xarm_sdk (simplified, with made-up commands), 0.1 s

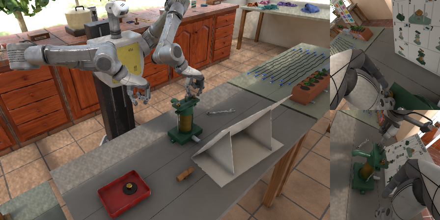R 596 -226 265, 0 0 -100, 51 86 0, 11, tips 15 31 134, 16 70 135, 7 47 80, -11 43 71. L 661 38 223, 1 -1 -100, -45 -89 1, 11, tips 15 -32 134, 16 -70 135, 6 -47 80, -11 -44 71. Base. Camera 1269 -652 765, -63 53 -57, 65 76 -3
right.set_servo_cartesian([596.4, -225.8, 264.6, -179.8, 0.0, 149.3])
right.set_gripper_position(89)
right.move_thumb(15.4, 31.3, 134.3)
right.move_index(16.2, 69.6, 135.2)
right.move_middle(7.0, 47.1, 80.4)
right.move_ring(-10.9, 43.5, 71.3)
left.set_servo_cartesian([661.3, 38.1, 222.6, 179.5, -0.8, -26.5])
left.set_gripper_position(88)
left.move_thumb(15.5, -31.6, 133.7)
left.move_index(16.3, -70.3, 135.3)
left.move_middle(6.4, -46.6, 79.7)
left.move_ring(-10.6, -43.8, 70.9)
base.move(0.0, 0.0, 0.0)

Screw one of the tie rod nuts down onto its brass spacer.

right.set_servo_cartesian([596.3, -225.6, 264.5, -179.8, -0.1, 149.3])
right.set_gripper_position(92)
right.move_thumb(15.2, 30.7, 133.8)
right.move_index(15.9, 70.2, 135.3)
right.move_middle(6.9, 47.0, 80.8)
right.move_ring(-10.8, 43.3, 70.7)
left.set_servo_cartesian([659.6, 37.2, 221.7, 180.1, 0.1, 3.0])
left.set_gripper_position(90)
left.move_thumb(15.4, -31.3, 133.8)
left.move_index(15.8, -70.1, 135.1)
left.move_middle(6.2, -46.8, 79.4)
left.move_ring(-10.6, -43.8, 71.0)
